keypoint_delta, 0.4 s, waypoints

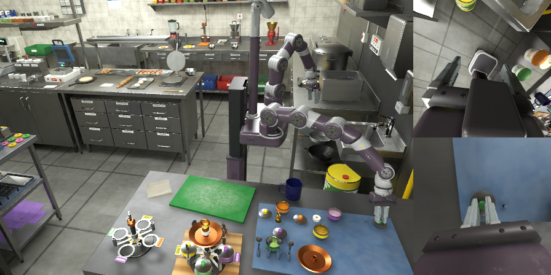R 728 1001 949, -3 94 -34, -100 0 9, 16. L 695 807 1875, 15 98 -15, 9 -16 -98, 94. Base. Camera 1041, -2 50 87, 100 5 0

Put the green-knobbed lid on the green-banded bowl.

R498483500484499501516499498 L500500500 B501500500
